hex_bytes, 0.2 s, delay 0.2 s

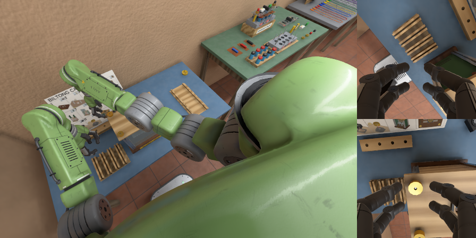R -369 620 384, 0 100 0, 84 0 54, 43, tips 19 -30 147, 18 29 146, -18 29 147, -18 -29 147. L -390 615 192, 0 100 0, 1 0 100, 23, tips 18 19 147, 18 -19 146, -18 -19 146, -18 19 147. Base. Camera 1670, 0 88 47, 100 0 0

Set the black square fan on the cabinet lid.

8118547F67FF803C276D3800800800800800800800800800800800800800800800800800800D27800800800800800800800800800800800800800800800
